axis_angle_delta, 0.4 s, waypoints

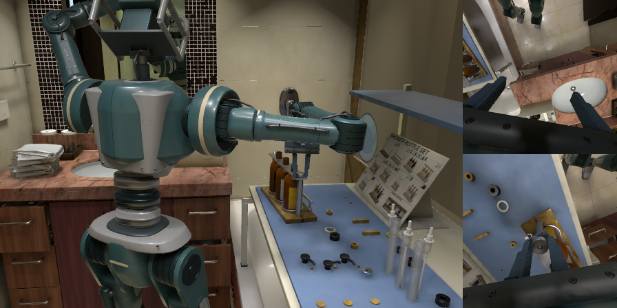R 391 -346 1040, 0 0 -100, -32 95 0, 27. L 347 231 1414, 0 0 -100, 0 100 0, 110. Base. Camera -816 -667 1462, 87 41 -28, 43 -90 0

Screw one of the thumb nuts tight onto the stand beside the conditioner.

right position: 0.0 0.1 -0.1; rotation: 0.00 0.00 -1.00 46.0; gripper: 1.7
left position: 0.0 0.0 0.0
